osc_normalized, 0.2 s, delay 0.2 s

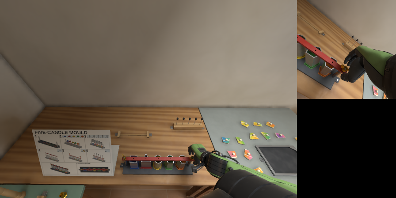R 278 -356 917, -1 -1 -100, 95 -33 -1, 36, tips 15 21 124, 24 72 125, 6 72 125, -10 40 63. Base. Camera 127 -31 1612, 67 -27 -69, -37 -93 0

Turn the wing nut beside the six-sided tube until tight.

[0.010, -0.005, 0.012, -0.008, -0.003, 0.007, 0.24, 0.000, -0.007, 0.000, 0.000, 0.000, 0.000, 0.000, 0.000, 0.000, 0.000, 0.000, 0.000, 0.000, 0.000, 0.000]
